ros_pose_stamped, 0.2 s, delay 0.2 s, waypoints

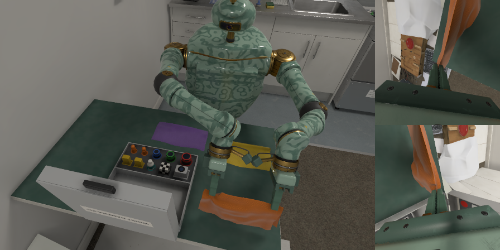R 723 -26 148, 49 -6 -87, 87 -8 49, 2. L 746 159 149, 49 -5 -87, -87 9 -49, 2. Base. Camera 1121 -64 798, -72 -8 -69, -13 99 1
right_pose: {position: {x: 0.7231, y: -0.0257, z: 0.1482}, orientation: {x: 0.716, y: 0.649, z: 0.167, w: 0.194}}
right_gripper: {position: 0.0019}
left_pose: {position: {x: 0.7459, y: 0.1593, z: 0.1492}, orientation: {x: -0.648, y: 0.718, z: -0.188, w: 0.172}}
left_gripper: {position: 0.0019}
base: {forward: 0.0000, left: 0.0000, turn_left: 0.000}

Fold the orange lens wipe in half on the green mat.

right_pose: {position: {x: 0.7076, y: -0.0226, z: 0.1282}, orientation: {x: 0.717, y: 0.650, z: 0.164, w: 0.191}}
right_gripper: {position: 0.0000}
left_pose: {position: {x: 0.7304, y: 0.1623, z: 0.1292}, orientation: {x: -0.648, y: 0.719, z: -0.186, w: 0.170}}
left_gripper: {position: 0.0000}
base: {forward: 0.0001, left: 0.0001, turn_left: 0.001}
